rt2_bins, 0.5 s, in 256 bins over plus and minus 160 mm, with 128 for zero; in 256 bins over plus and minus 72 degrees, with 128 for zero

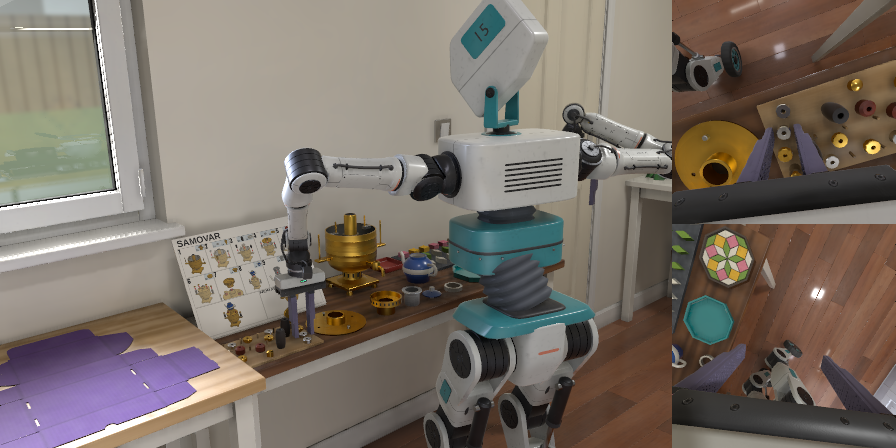R 220 -359 299, 0 0 -100, -85 -53 0, 128. L 228 513 26, 0 0 -100, -10 99 0, 34. Base. Camera -1276 957 730, 91 -33 -25, -35 -93 -4

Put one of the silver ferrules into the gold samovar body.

0 128 128 128 128 128 128 0 128 128 126 128 128 128 255 128 128 128
